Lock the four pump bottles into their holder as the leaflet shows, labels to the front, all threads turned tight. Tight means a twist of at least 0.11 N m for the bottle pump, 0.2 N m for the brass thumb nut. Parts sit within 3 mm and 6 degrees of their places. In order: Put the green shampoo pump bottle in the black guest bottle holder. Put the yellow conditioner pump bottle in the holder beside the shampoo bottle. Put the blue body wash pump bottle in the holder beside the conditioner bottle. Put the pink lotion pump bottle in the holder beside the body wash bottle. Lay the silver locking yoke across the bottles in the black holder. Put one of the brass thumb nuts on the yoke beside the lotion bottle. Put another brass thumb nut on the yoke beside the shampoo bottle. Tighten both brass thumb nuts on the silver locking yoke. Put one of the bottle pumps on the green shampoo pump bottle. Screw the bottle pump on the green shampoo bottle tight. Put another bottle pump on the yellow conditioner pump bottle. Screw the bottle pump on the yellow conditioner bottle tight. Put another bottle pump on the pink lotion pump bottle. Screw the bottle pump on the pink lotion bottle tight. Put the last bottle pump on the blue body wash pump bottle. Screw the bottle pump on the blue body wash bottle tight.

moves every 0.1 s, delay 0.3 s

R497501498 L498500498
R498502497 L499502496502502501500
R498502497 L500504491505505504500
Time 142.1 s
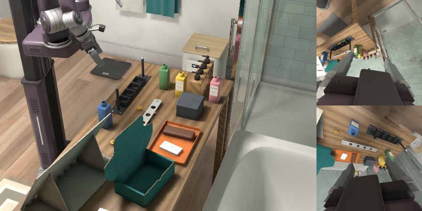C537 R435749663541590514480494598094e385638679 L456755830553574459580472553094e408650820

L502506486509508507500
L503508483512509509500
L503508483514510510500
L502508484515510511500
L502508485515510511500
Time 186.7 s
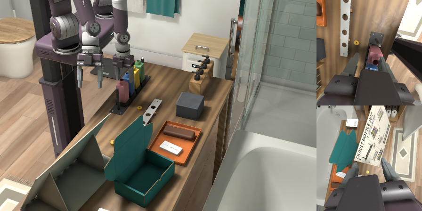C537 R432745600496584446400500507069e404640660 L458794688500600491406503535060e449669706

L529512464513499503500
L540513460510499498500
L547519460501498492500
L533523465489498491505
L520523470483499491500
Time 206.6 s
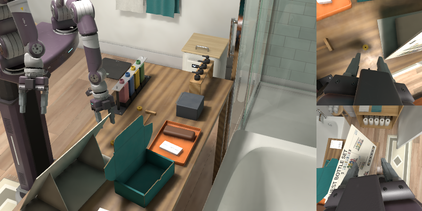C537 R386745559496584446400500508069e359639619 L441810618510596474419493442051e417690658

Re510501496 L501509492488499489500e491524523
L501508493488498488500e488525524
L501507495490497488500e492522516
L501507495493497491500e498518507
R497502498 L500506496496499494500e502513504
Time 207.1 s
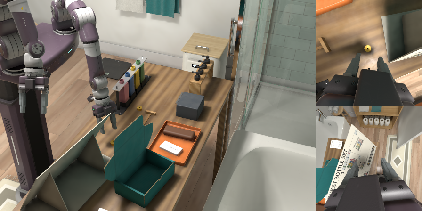C537 R386745559496584446400500508069e359639619 L444818620516595472419495441051e417700660

Le505509504
hold
hold
hold
hold
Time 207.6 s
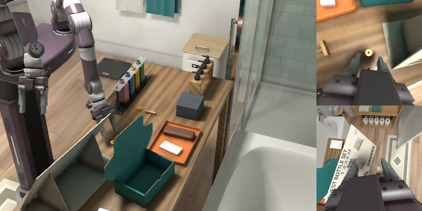C537 R386745559496584446400500508069e359640619 L445822619529588463421500439051e413706662

hold
L498500496
hold
hold
hold
L501507495500499500494
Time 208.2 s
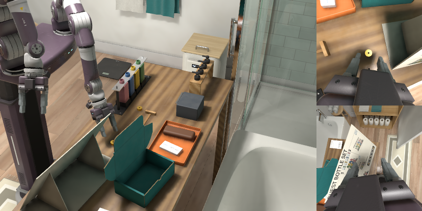C537 R386745559496584446400500508069e359640619 L445821619529588463421500439051e413706662

L504515492500499500491
L505521490
L506521490
L505518491
L503514493
L500508495
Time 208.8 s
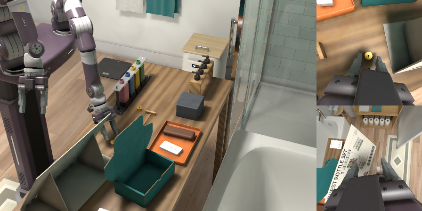C537 R385745559496584446400500508069e359640619 L447826616529588463421500438042e414711660

hold
hold
L497500498500500500470
hold
hold
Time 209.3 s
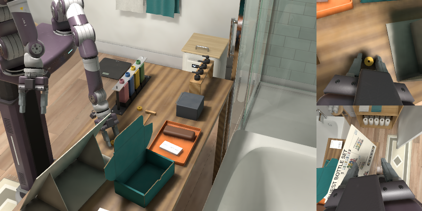C537 R386745559496584446400500508069e359640619 L449832614529588463421500438042e416718659

hold
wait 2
L499490498
L498477500
L498465505
L498458512
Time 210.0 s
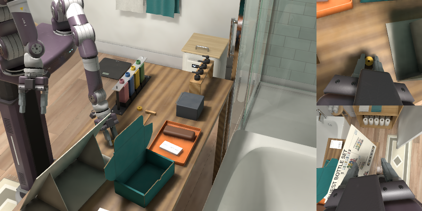C537 R386745559496584446400500508069e359640619 L449832614529588463421500438026e416717659

L498456520
L498460528
L498467536
L499473542
L499479546
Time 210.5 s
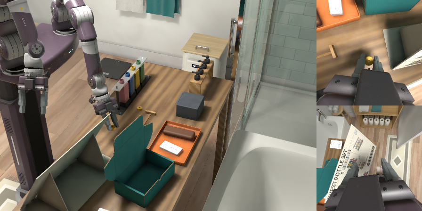C537 R385745559495584446400500508069e359640619 L449813621529588462421499438026e415700665

L499482548
L498485548
L498486549
L498486550
L499486550
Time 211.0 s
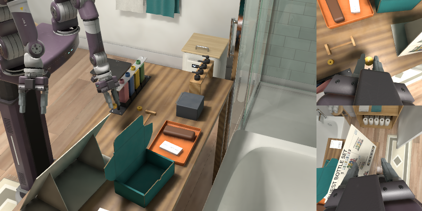C537 R386745559496584446400500508069e359640619 L449800645529588462421499438026e414684681

L499487548
L499488544
L498490535
L498493523
L497497511
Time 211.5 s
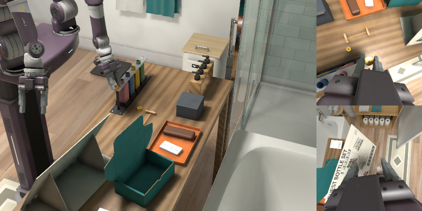C537 R385745559496584446400500508069e359640619 L450792671529588462421499438026e417674697

L497499503
L498500499501500499500
hold
hold
hold
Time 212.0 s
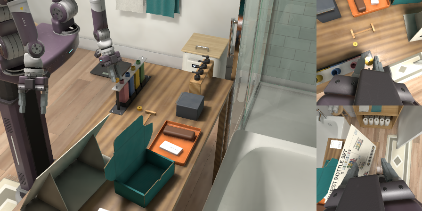C537 R385745559496584446400500508069e359640619 L450789679529588463421499438026e417670705

hold
L496506499
L495512499
L495514499
L496511498
L496506498
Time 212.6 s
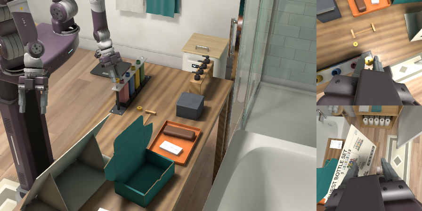C537 R385745559496584446400500508069e359640619 L449791680529588463421500438026e417670705

hold
L497500499
hold
hold
L497501498
L497502498499500500500
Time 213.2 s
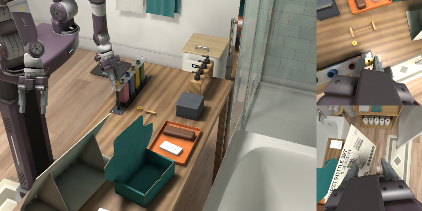C537 R385745559496584446400500508069e359640619 L449795680529588463421500438026e419674704

L497504498
L498505499
L498505499
L497505499
L497505499
L497504499
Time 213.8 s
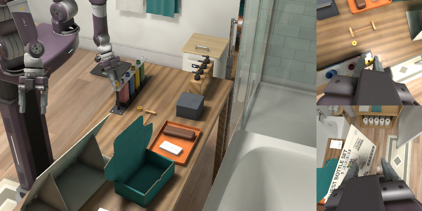C537 R385745559496584446400500508069e359640619 L449796680529588462421499438026e420676704

L497503499
R497502500 L497500499
hold
hold
hold
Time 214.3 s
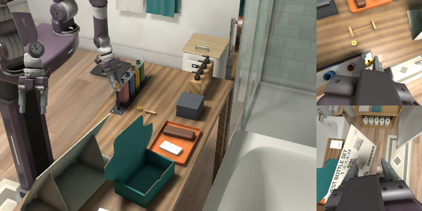C537 R385745559496584446400500508069e359640619 L449798680529588462421500438026e421678703

hold
hold
L497500499501500500514
hold
hold
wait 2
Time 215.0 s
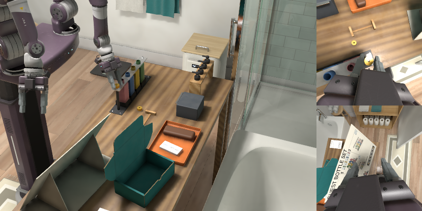C537 R385745559496584446400500508069e359640619 L449798680529588463421500438040e421677703

hold
L498489498499498500500
L500479498499495502503
L509482500498483507500
L519493502497471511500
L524504503497463513500
L525510503496461514500
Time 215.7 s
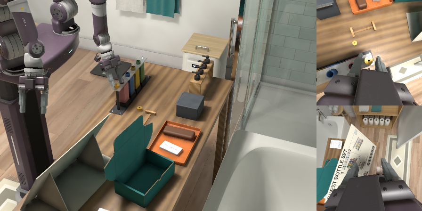C537 R385745559495584446400500508069e359640619 L449793680529588463423498436042e419673704

L524512503496460513500
L522512503496460512503
L520511502496460511500
L518511502496460510500
L515512501496460510500
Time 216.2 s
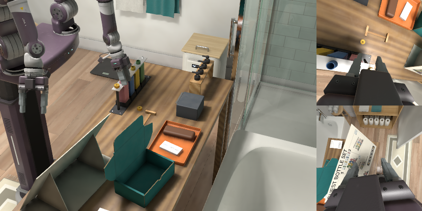C537 R386745559496584446400500508069e359640619 L462795682528593476478481404043e427673701

L512514500496459509500
L510515499496459508500
L506516497496459508500
Re508500498 L506515496497459508500e511526498
L505516497498460507503e507528501
